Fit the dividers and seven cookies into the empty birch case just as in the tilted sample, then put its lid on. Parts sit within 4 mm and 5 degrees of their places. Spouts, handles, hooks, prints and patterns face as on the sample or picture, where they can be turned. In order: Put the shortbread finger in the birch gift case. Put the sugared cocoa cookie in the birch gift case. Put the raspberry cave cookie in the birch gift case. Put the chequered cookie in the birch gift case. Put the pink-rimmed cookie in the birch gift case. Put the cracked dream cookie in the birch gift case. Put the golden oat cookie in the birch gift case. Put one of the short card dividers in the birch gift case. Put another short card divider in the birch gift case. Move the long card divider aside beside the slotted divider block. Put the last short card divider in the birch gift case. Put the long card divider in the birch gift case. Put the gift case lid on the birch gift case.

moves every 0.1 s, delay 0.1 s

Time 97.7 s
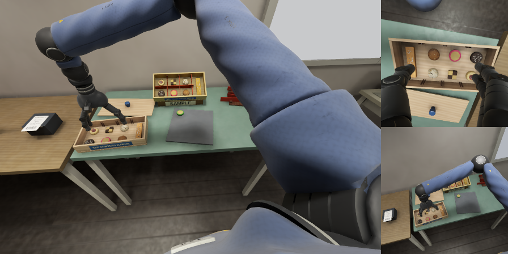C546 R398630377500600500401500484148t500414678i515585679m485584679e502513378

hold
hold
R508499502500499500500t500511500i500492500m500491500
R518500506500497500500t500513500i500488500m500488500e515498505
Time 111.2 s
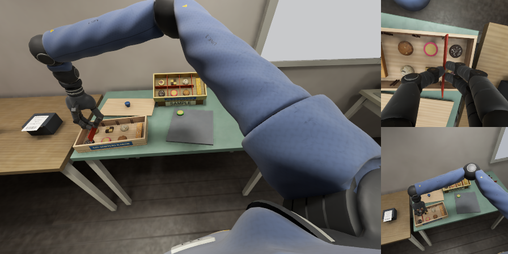C546 R378637380493600494401493485000t500490677i515510678m485509678e489525376

hold
hold
hold
R500501499502500502500
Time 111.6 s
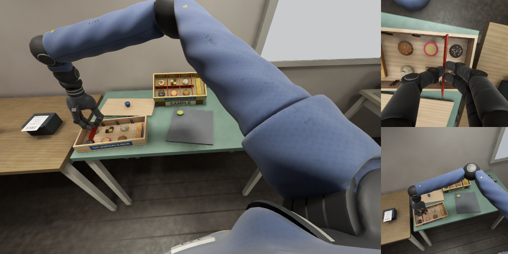C546 R378637380493600494401492485000t500490677i515510678m485509678e489525376

R500504499503500504500
R501504499
R501503499
R499502500
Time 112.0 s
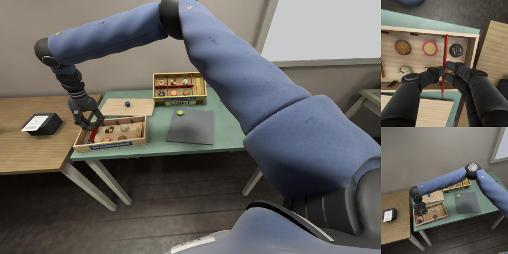C546 R378639380490599497402489485000t500490677i515510678m485509678e492526378

R499501501
R499501501
R500503501
R500504501
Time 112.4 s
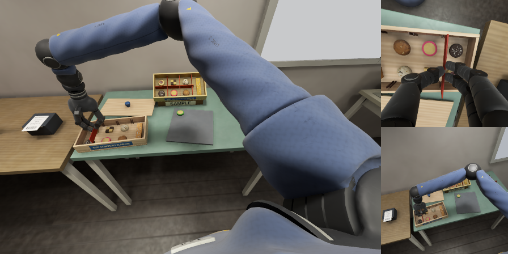C546 R378640380490599497402489485000t500490677i515510678m485509678e492527379

R500504501
hold
R500502501
hold
R500501501500500500500
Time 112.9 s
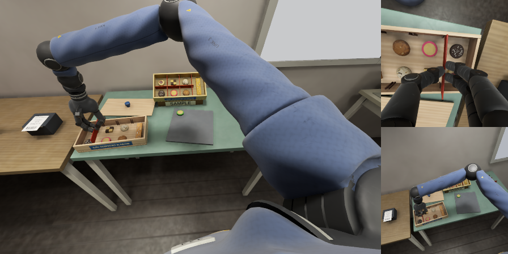C546 R378641380490599497402489485000t500490677i515510678m485509678e492528379

hold
R499497501499501500500
R499493500498501500500
R499491500495501499500
R500491500493501499500
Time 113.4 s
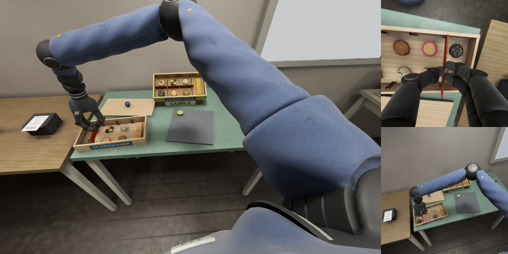C546 R378639380490599496402489485000t500490677i515510678m485509678e492527378

R500493499494500499500
hold
hold
hold
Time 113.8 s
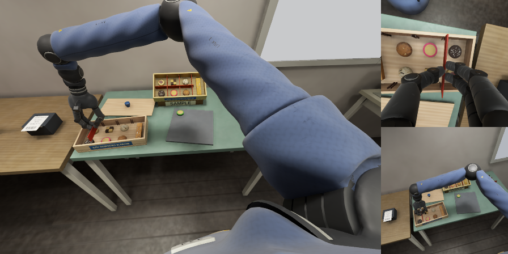C546 R378637380491599489402489486000t500490677i515510678m485509678e492528378

R499498497504499500500
R500497496507498500500
R500500496506499500500
R500504499
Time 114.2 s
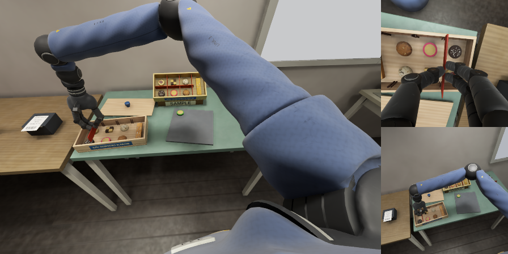C546 R378637380491599495402490484000t500490677i515510678m485509678e492526378

R500506500
R500504500
R500502500
R500500500
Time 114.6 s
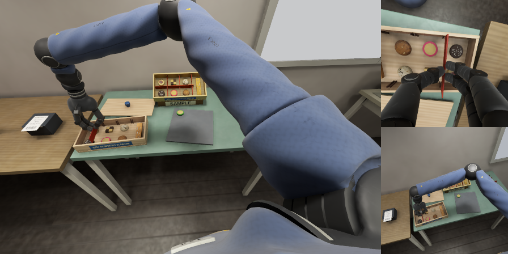C546 R378639380491599496402490484000t500490677i515510678m485509678e492527378

R499501500
R499502499
R500504499
R500503499501500500500
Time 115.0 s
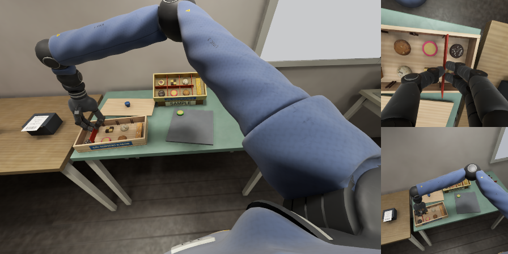C546 R378640380491599496402490484000t500490677i515510678m485509678e491528378

R500502499
hold
hold
hold
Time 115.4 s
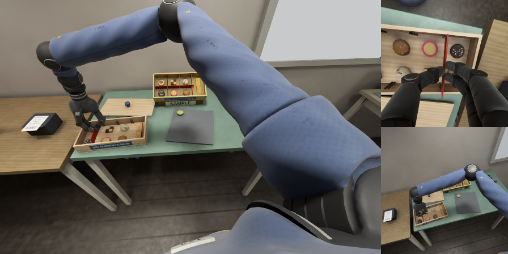C546 R378641380491599496402490484000t500490677i515510678m485509678e491528378

R500502499501500500500
R500505498502500500500e498501499
R500509498503500501500
R499510498503500501500
R500512498
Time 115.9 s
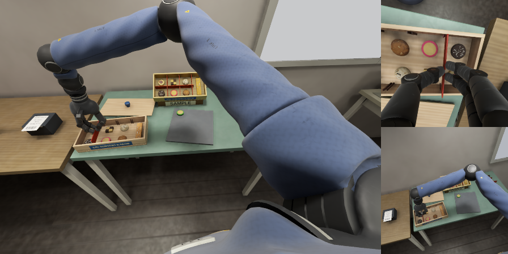C546 R378644380490599499402490484000t500490677i515510678m485509678e491529378

R500512499
R499511499
R499507499
R499503499
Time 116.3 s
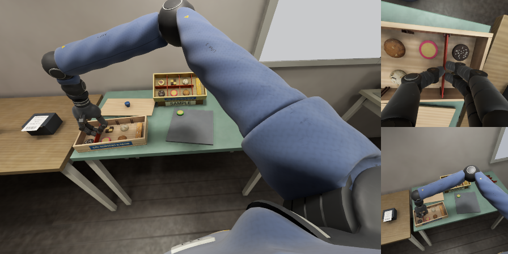C546 R378649380490599500402490484000t500490677i515510678m485509678e491532379

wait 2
Rt500508497i500495499m500494498
Rt500501500i500499500m500499500
Rt500498500i500501500m500502500
Rt500497500i500503500m500503500
R500501498t500496499i500504499m500504499
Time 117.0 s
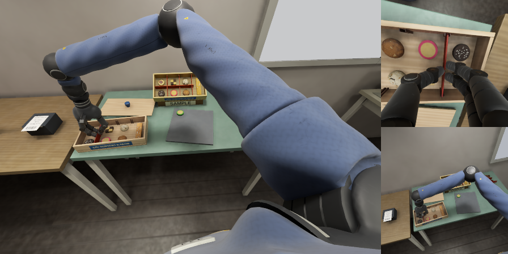C546 R378649380490599500402490484002t500487677i515511678m485511678e490532379

Rt500495500i500505500m500505500
Ri500503500
Rt500498500m500502500
R499493499
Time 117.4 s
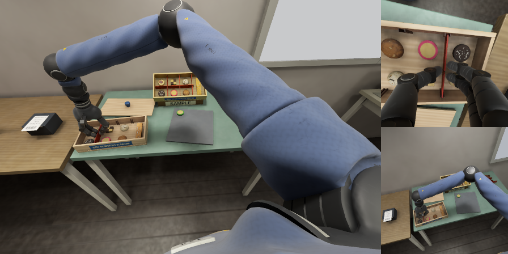C546 R378650380490599500402490484010t500483677i515515678m485516678e491532379

R499484499
R504473500
R512464502e513478501
R526468506500501500500e525479506
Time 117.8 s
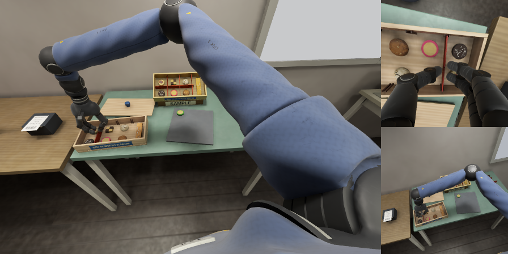C546 R380640381490599500402490484010t500483677i515515678m485515678e494526379

R541483509500502499500e538487512
R552496512500505499500
R556499514500510499500
R555499513499512499500e548502514
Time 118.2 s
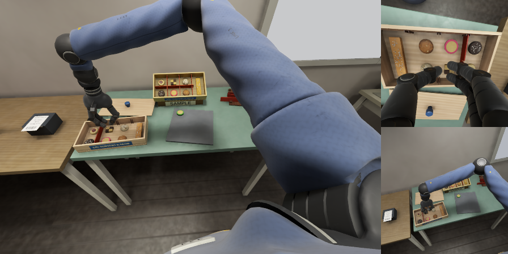C546 R400636386490599502401490492010t500483677i515515678m485515678e513523385

R555500512499513498500e547500511
R554499512500513498500
R554499512500513498500e544493505
R554499513499513498500e543485501
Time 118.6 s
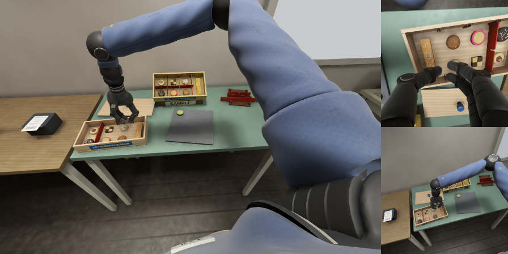C546 R423636391492600503401492511010t500483677i515515678m485515678e534521388

R554499513499513498500e545490501
R555499513499513498500e548499502
R555499513500513498500e548502501
R554499513500513498500e547503499
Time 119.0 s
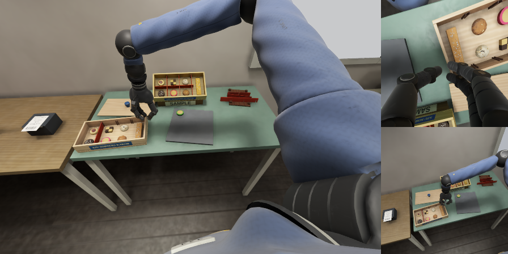C546 R446637397494600503405493530010t500483677i515515678m485515678e554518388

R554499512499513498500e548505498
R554499512499513498500e548505496
R555499513500513498500e548504494
R555499513500513498500e549504492
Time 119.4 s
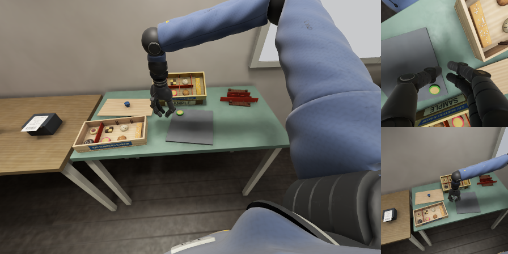C546 R469637403496600503412495547010t500483677i515515678m485515678e575519386

R554498513499513499500e547506491
R554499512499513499500e546506489
R554500513499512498500
R555499513499513498500e543506486
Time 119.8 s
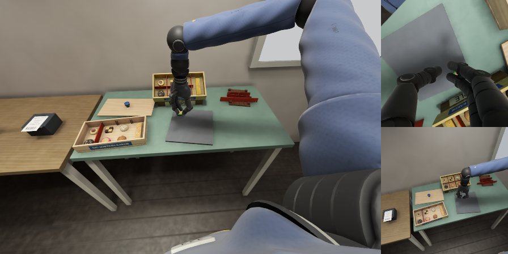C546 R492637408498600503422497563010t500483677i515515678m485515678e595521381

R554498513499513499500e539495483
R554498513500513499500e539493481
R554498513500513498500e539501482
R555499515499513498500e538509483
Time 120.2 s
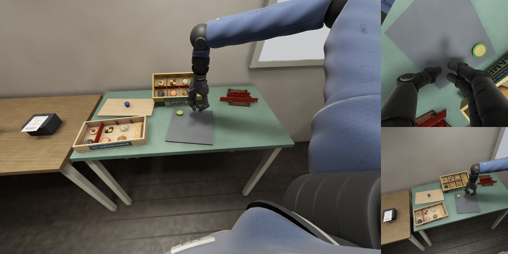C546 R516637414499600502436498576010t500483677i515515678m485515678e612520373

R553499518499513499500e534510484
R552499521499513499500e530510485
R550499523499513498500e525510487
R548498527499513498500e519509490
